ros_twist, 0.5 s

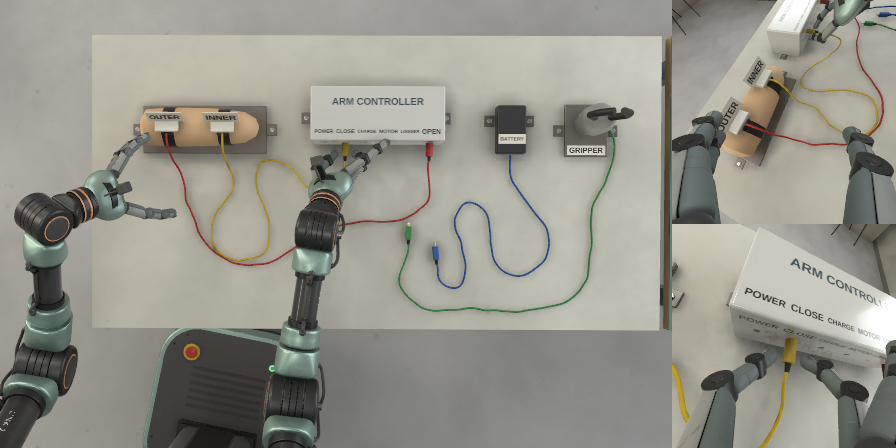R 737 -198 53, 67 -5 -74, 35 -86 38, 63, tips 0 -16 146, 12 103 128, -12 26 147. L 617 134 169, 45 -52 -73, -85 -50 -17, 126, tips 0 75 145, 12 -74 147, -12 -74 147. Base. Camera 614 -224 1538, -1 0 -100, 20 -98 -1

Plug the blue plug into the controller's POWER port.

right_twist: {linear: {x: -0.024, y: -0.009, z: 0.026}, angular: {x: 0.00, y: 0.00, z: 0.00}}
right_gripper: {position: 0.048}
right_thumb: {thumb_x: 0.000, thumb_y: -0.016, thumb_z: 0.000}
right_index: {index_x: 0.000, index_y: -0.081, index_z: 0.038}
right_middle: {middle_x: 0.000, middle_y: -0.007, middle_z: -0.001}
left_twist: {linear: {x: 0.000, y: 0.000, z: 0.000}, angular: {x: 0.00, y: 0.00, z: 0.00}}
left_gripper: {position: 0.126}
left_thumb: {thumb_x: 0.000, thumb_y: 0.000, thumb_z: 0.000}
left_index: {index_x: 0.000, index_y: 0.000, index_z: 0.000}
left_middle: {middle_x: 0.000, middle_y: 0.000, middle_z: 0.000}
cmd_vel: {linear: {x: 0.000, y: 0.000}, angular: {z: 0.000}}
